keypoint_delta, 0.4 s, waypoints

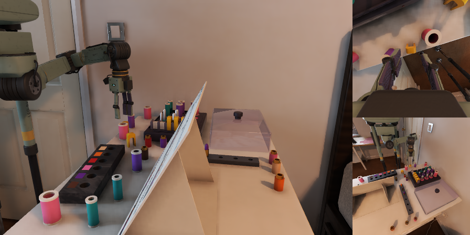R -221 287 1049, 0 100 1, -49 0 -87, 50. Base. Camera 377, 0 28 96, 100 1 0

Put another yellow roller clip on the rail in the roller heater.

R501535500494501503505501497 B500500500
